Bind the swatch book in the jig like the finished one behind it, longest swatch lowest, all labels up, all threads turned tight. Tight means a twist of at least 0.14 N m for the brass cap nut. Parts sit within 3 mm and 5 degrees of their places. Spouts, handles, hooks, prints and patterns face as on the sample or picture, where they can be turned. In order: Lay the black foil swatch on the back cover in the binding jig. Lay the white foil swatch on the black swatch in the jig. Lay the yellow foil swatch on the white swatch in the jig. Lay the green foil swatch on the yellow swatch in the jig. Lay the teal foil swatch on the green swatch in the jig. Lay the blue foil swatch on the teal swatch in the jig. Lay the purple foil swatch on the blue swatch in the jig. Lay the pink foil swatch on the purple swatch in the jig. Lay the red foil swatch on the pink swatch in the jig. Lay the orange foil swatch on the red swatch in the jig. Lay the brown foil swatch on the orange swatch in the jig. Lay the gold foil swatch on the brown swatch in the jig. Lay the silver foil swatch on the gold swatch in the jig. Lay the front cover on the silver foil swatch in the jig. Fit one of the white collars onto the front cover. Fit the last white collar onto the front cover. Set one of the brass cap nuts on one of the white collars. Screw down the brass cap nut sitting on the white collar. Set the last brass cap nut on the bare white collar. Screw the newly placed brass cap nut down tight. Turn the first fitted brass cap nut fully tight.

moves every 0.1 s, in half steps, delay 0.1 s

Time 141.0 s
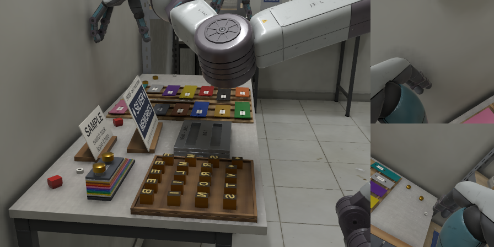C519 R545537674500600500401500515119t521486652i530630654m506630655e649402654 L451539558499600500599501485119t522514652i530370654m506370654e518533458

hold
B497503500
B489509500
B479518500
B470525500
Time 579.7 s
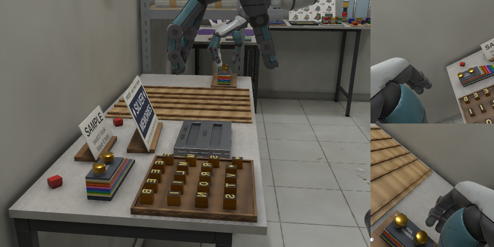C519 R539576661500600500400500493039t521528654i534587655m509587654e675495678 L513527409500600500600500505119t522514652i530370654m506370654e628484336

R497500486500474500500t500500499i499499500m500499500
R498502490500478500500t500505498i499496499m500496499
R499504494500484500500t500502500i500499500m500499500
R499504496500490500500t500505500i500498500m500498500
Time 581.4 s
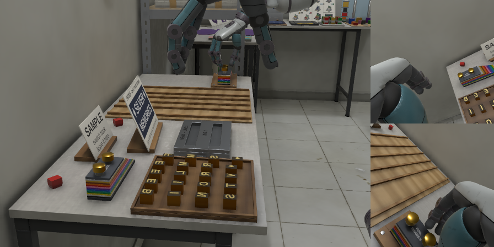C519 R539580658500600500404500473030t521533653i533583655m509583654e673497678 L513527409500600500600500505119t522514652i530370654m506370654e628484336

R500508500t500506499i500496499m500497499
R500506500t500501500i500499500m499500500
R500504500t500499500i500501500m500500501
Rm500501501
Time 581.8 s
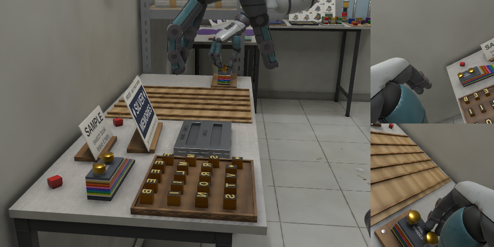C519 R539582658500600500404500473024t522537653i533580654m509581654e672498678 L513527409500600500600500505119t522514652i530370654m506370654e628484336

R500502500
R500504500
hold
R500504500
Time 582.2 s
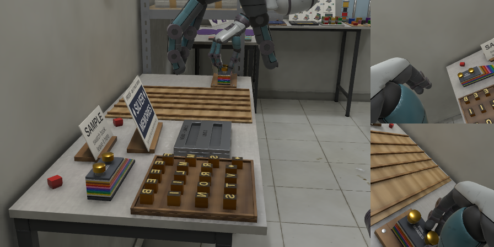C519 R539582658500600500404500473027t521534653i533582655m509582655e672498678 L513527409500600500600500505119t522514652i530370654m506370654e628484336

hold
R500502500
R500502500
hold
hold
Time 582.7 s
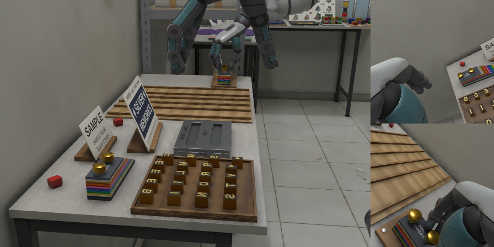C519 R539583658500600500404500473027t521535653i533582655m509582655e672498678 L513527409500600500600500505119t522514652i530370654m506370654e628484336

R500500500
Rt500499501
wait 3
Rt500499500
hold
Rt500502500i500498500m500498500
R498500500t500505500i500495500m500495500
R496498501498500499500t500505500m500495500
Rt500506500i500495500m500495500
